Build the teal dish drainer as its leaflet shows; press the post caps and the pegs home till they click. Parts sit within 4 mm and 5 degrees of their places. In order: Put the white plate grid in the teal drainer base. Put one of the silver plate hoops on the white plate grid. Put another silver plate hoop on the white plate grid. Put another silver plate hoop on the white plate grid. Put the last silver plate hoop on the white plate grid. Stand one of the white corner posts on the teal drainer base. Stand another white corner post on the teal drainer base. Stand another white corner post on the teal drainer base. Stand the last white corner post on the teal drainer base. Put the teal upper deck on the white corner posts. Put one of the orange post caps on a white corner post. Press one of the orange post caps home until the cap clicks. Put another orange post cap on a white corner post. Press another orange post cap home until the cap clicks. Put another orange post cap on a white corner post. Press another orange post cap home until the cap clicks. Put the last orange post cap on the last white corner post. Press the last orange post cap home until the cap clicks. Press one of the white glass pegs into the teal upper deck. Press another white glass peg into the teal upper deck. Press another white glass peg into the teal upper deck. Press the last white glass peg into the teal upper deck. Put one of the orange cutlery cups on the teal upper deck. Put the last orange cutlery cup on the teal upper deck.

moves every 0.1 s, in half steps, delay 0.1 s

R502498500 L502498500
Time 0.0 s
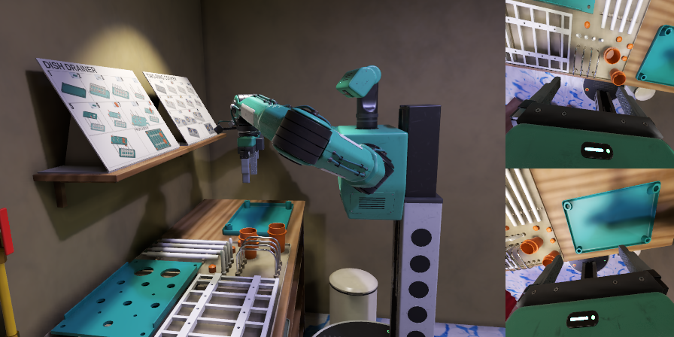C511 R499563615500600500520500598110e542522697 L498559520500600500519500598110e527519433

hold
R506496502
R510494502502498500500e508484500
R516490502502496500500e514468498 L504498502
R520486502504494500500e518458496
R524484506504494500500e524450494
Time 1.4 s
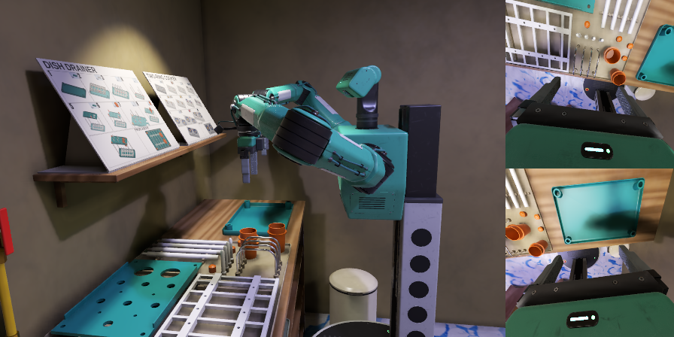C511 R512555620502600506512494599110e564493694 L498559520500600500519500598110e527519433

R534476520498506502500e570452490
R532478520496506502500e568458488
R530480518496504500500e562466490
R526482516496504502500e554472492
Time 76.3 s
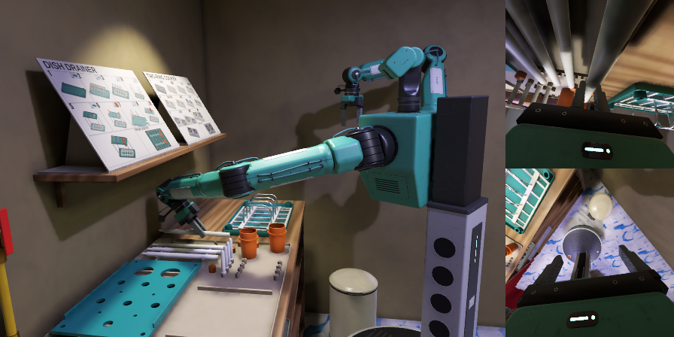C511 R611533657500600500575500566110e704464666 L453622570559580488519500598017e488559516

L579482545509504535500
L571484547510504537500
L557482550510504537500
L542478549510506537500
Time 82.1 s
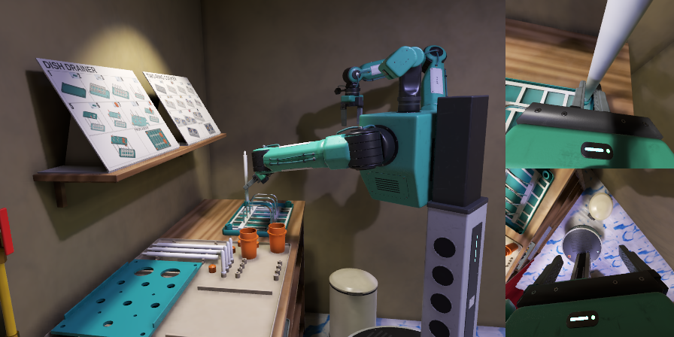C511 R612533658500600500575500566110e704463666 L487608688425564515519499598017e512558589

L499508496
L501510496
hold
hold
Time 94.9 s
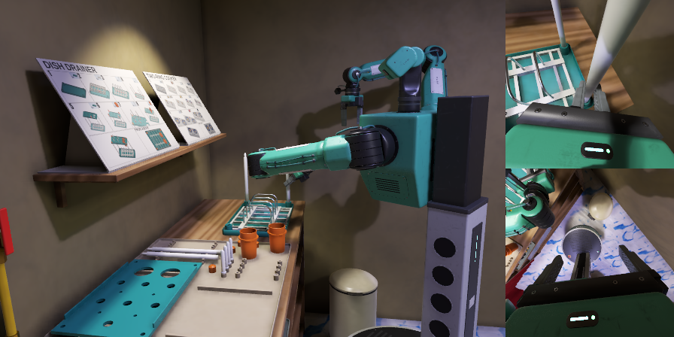C511 R612533658500600500575500566110e704463666 L539603678442564550566500576017e507561583

L500510498
L500510498
L499510496e502502502
L499510496e500500500
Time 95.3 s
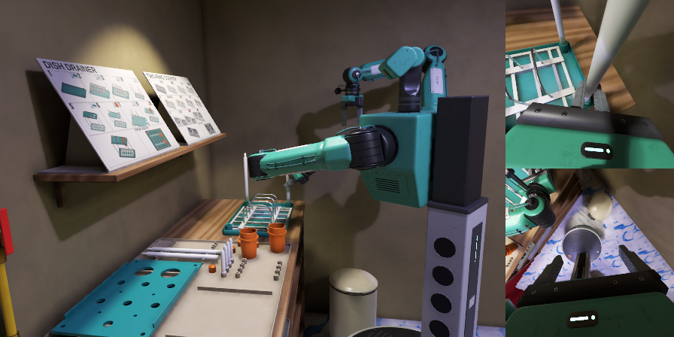C511 R612533658500600500575500566110e704463666 L539606678442564550566500575017e508562583

L500508498
L500510498
L500510498
L500510498
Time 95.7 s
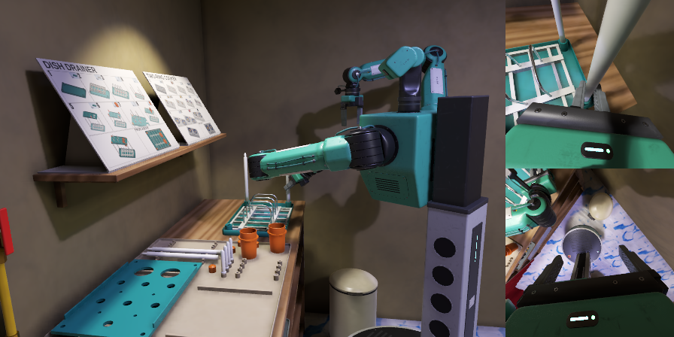C511 R612533658500600500575500566110e704463666 L539608678442564550566500576017e508563583

L500508498
L500506498
hold
hold
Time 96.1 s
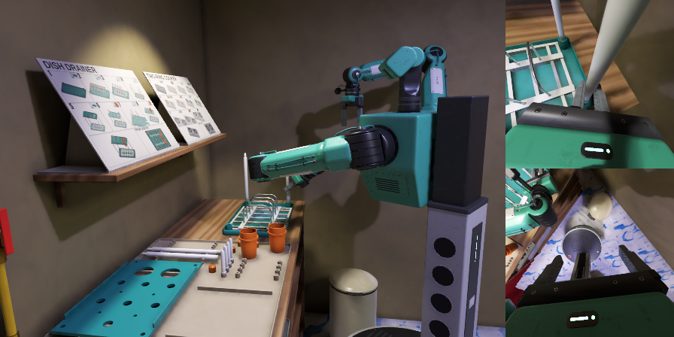C511 R612533658500600500575500566110e704463666 L539610678442564551566500576017e508564583

L500502498500500500514
hold
hold
hold
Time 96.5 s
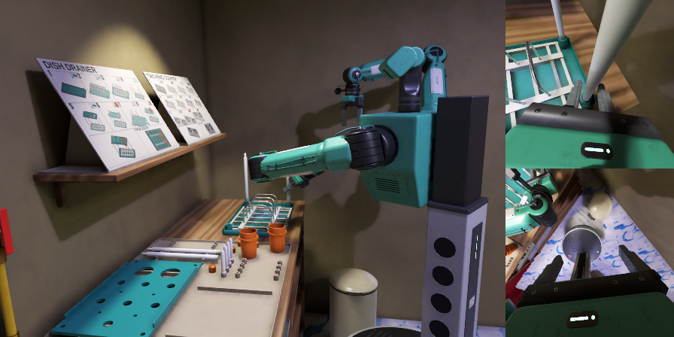C511 R612533658500600500575500566110e704463666 L539610678442564550566500576031e508564583

L505494493
L513482485
L522472477
L531464473e499484504
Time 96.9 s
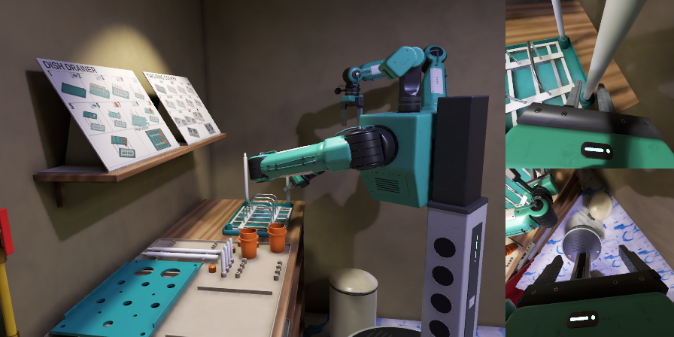C511 R612533658500600500575500566110e704463666 L540609677442564551566500575031e508564583

L530462467500498498500
L519462453497498495500
L501470436492496491500
L471482418487494484500e460490443
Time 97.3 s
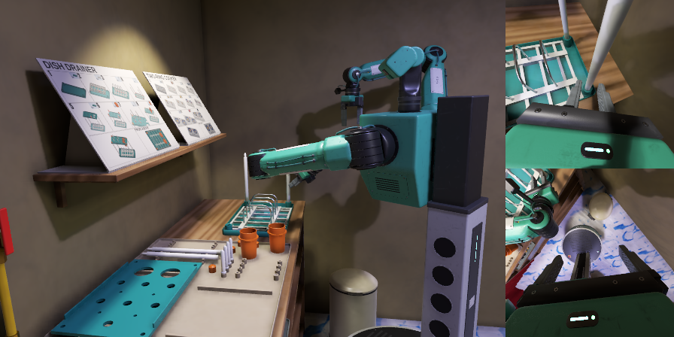C511 R612533658500600500575500566110e704463666 L546602670443566550565499576031e507561582

L448492404482490479500e449494419
L435498399481490475500e445496399
L433502399480490473500e450496392
L429506400480488473500e455494387
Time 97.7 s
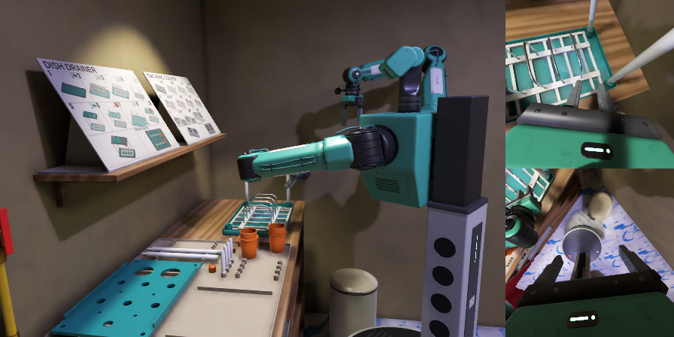C511 R612533658500600500575500566110e704463666 L537600652450578539561500579031e497560567

L429508402481488475497e463494387
L430508404483490475500e470492384
L430510406482490473500
L428512406482488473500
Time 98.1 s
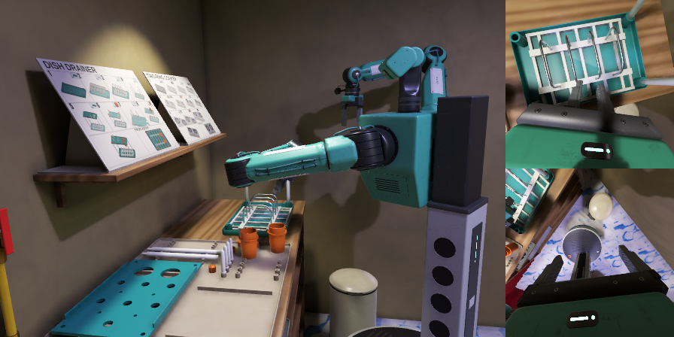C511 R612533658500600500575500566110e704464666 L522601632464590524555499584028e489558542

L428514408482488473500
L429516410484490473500
L429518410484490471500e503486405
L429520410484488471500
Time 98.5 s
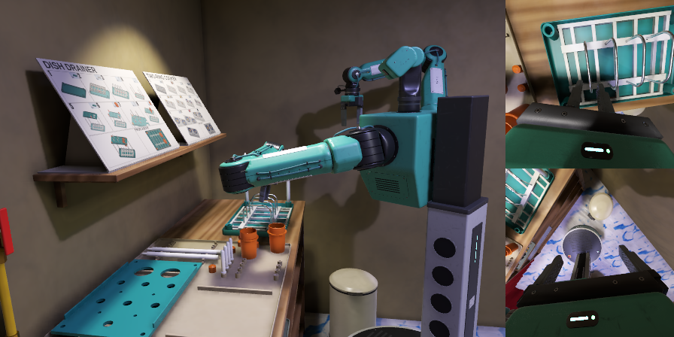C511 R612533658500600500575500566110e704463666 L507605613482598511548499588028e487557519

L429520412486488472500
L430524414486490472500
L428524417486490470500
L428524417486488470500
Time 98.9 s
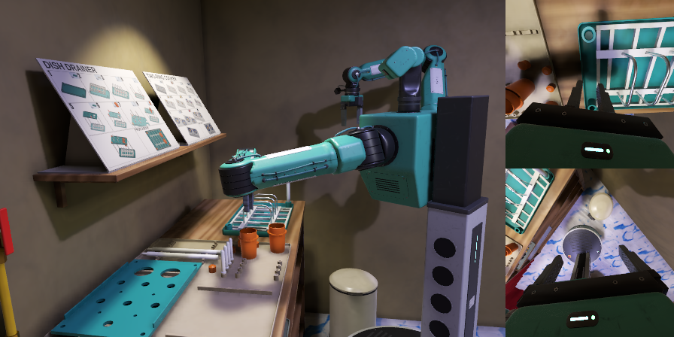C511 R612533657500600500575500566110e704463666 L492609595503600500541499591028e489555502

L428524417488488472500
L428524419488490472500e506496478
L427522421488490470500
L427520421490488469500
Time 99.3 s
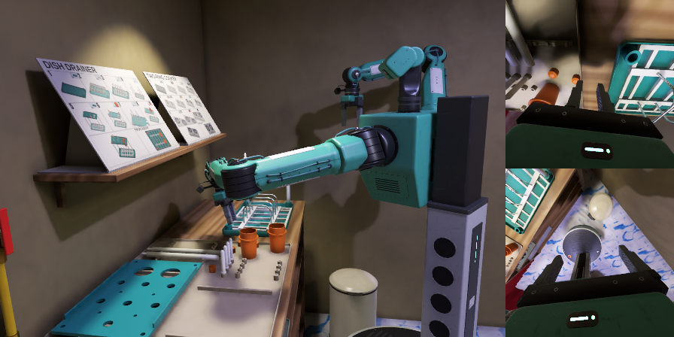C511 R611533657500600500575500566110e704464666 L476615578525597492534499594028e491554494

L427520421490488471500
L425518423490490471500
L428516427492490471500
L434516434492490473500
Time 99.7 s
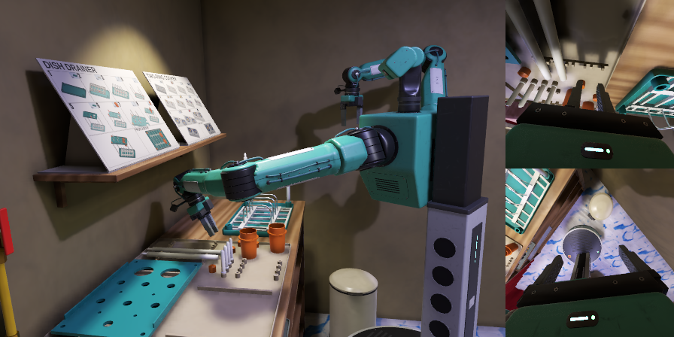C511 R611533657500600500575500566110e704464666 L459619562547588488526499597028e491556496

L446514446494492479500
L464510464495496487500
L479504478496498493500
L492500489497498496500
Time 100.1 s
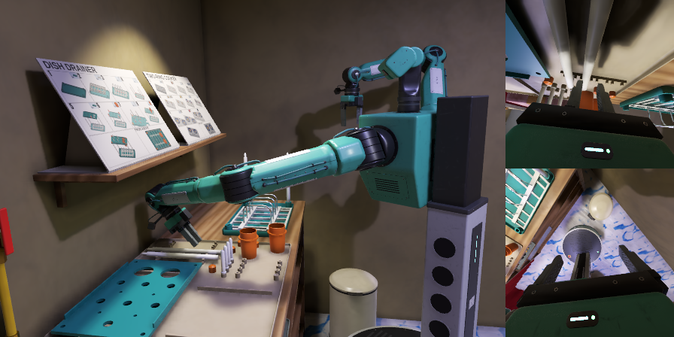C511 R611533657500600500575500566110e704464666 L447623550562578489520498598028e490560505

L497500495
hold
hold
hold
